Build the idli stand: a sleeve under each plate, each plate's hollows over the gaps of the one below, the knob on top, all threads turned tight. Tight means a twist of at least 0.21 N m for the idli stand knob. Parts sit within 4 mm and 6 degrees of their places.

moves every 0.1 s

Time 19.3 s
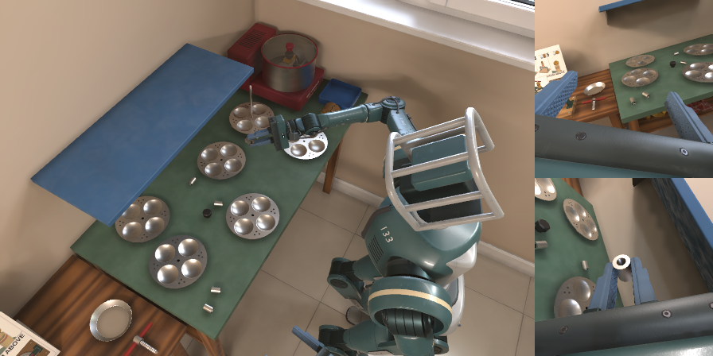C553 R483758476404513475480406528019e610751508 L507750313423507564560544567110e604797290

R494479571468523498500e506519494
R495481572467523498500e500519494
R495484572467523498500e492521493
R496488571467524497500e485519493
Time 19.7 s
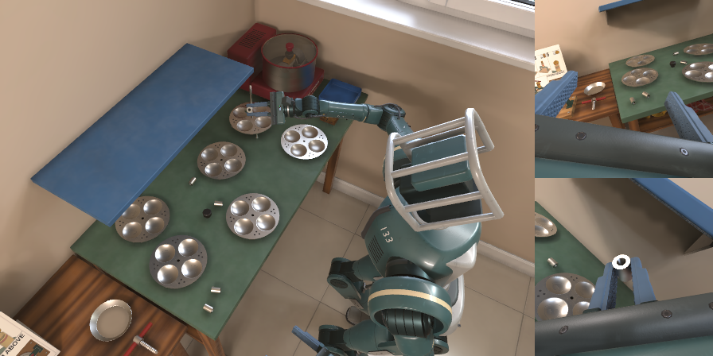C553 R481750509401512506496435576019e610758506 L507750313423507564560544567110e604797290

R498493571466524496500e480516493
R499497572465523496500
R501503571465523495500
R502506567467522495500
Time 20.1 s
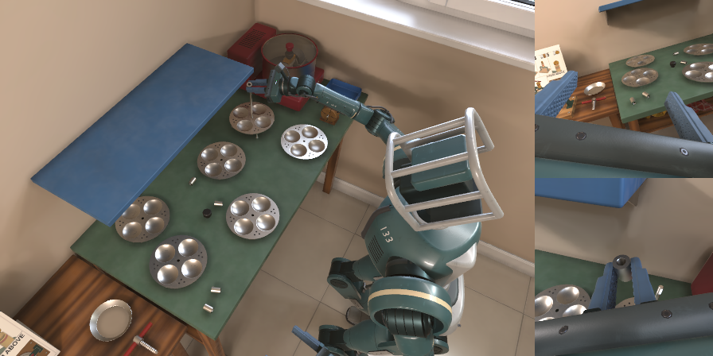C553 R481751539408528529523477595019e601762504 L507750313423507564560544567110e604797290

R503508558472519495500
R503509545478514496500
R502506524488508498500
R500502507496503499500
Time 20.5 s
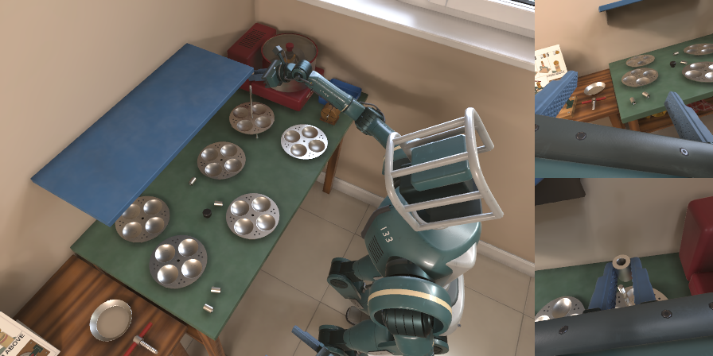C553 R482754555416540535539500592019e591760504 L507750313423507564560544567110e604797290

hold
R499499499
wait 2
R500499499
hold
R501499500
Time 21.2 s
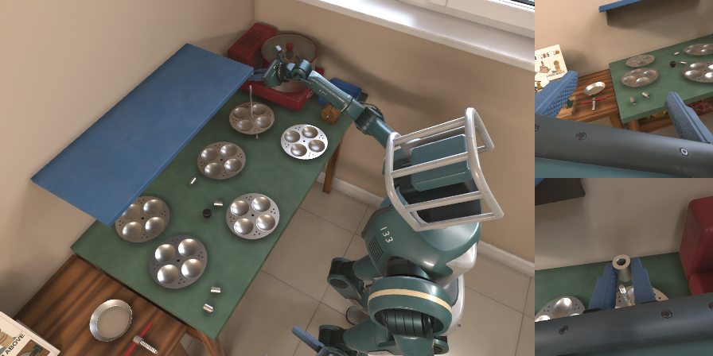C553 R482753554416541535539500592019e591759504 L507750313423507564560544567110e604797290

hold
hold
hold
R498502494
R497505489500500499500
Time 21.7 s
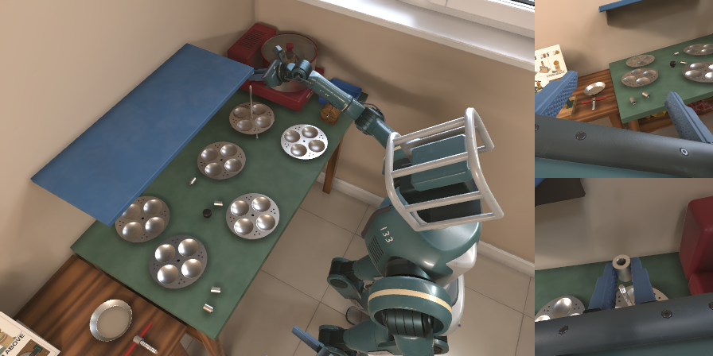C553 R482753554416541535539500592019e591759504 L507750313423507564560544567110e604797290

R498508490
R499508496
R500507500
R500507500
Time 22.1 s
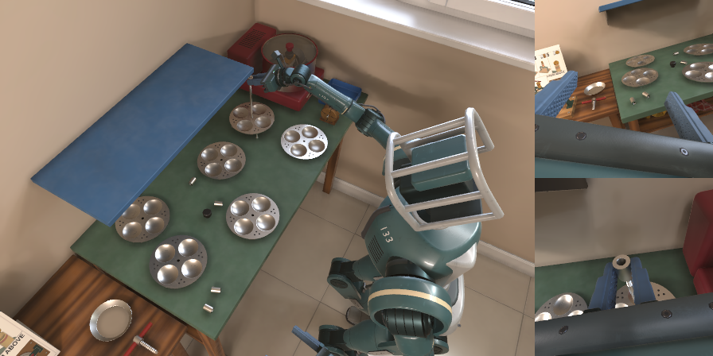C553 R481757551416541535539500592019e592761503 L507750313423507564560544567110e604797290

R500507500
R500507500
R500506500
R500505500
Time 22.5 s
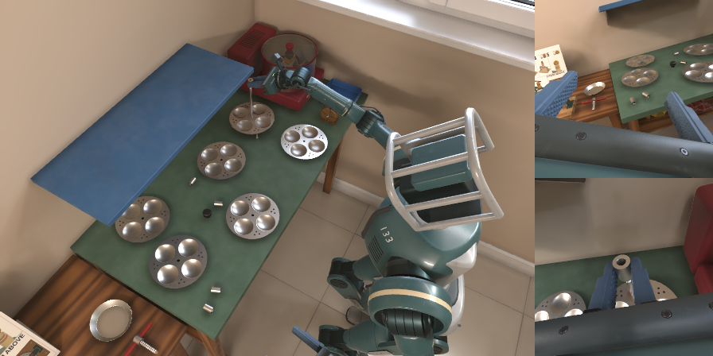C553 R481760551416541535539500592019e593762503 L507750313423507564560544567110e604797290

R500503500
hold
hold
R500518500
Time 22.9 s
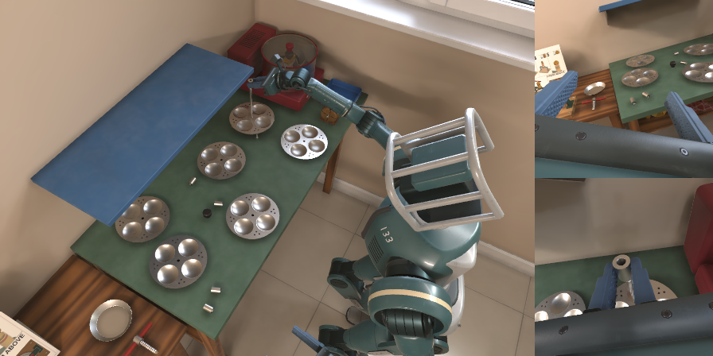C553 R481760551416541535539500592019e593762503 L507750313423507564560544567110e604797290

R500535500
R500544501
R500544501500500500500
R500547501
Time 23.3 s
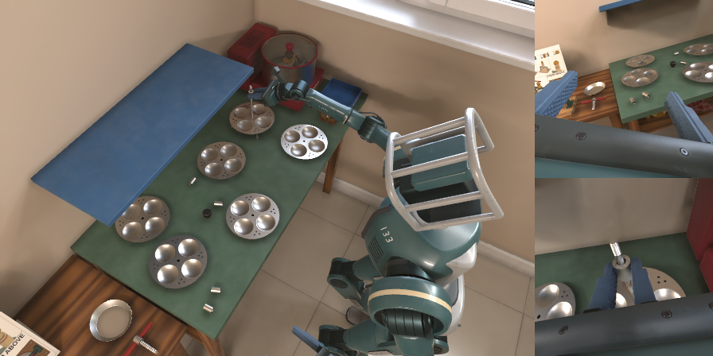C553 R482776551416542535538500592019e595768500 L507750313423507564560544567110e604797290

R500548501
R500546501
R500544501
R500534501
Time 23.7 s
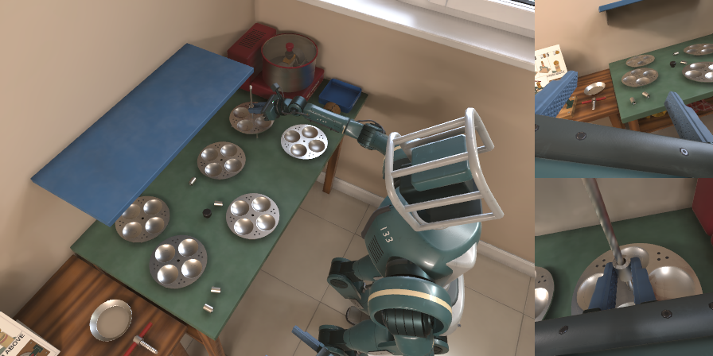C553 R481796551416542535538500592019e594773497 L507750313423507564560544567110e604797290

R500523500500500500515
R500510500
hold
hold
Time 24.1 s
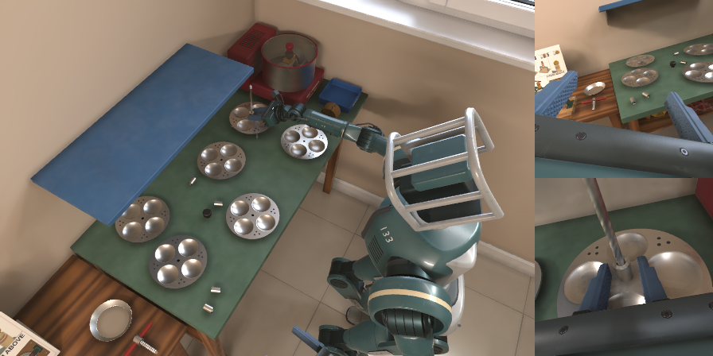C553 R481802551416542535538500592034e594775496 L507750313423507564560544567110e604797290

hold
hold
R513493494
R525486488499500502500
R531479485492501512500
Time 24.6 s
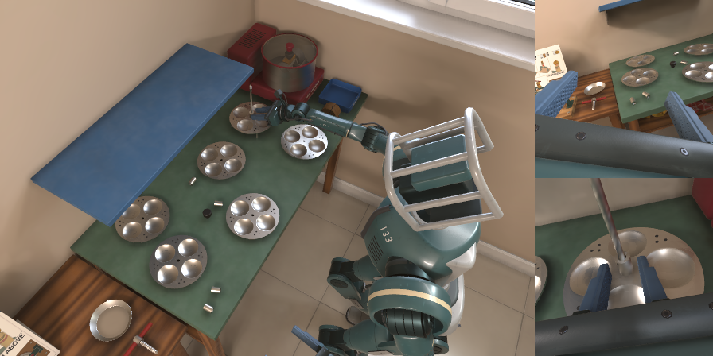C553 R487799549416541535539501592034e601775497 L507750313423507564560544567110e604797290

R529474485484502524508
R531468486479503531500
R533464487477504534513
R535462488476506535500
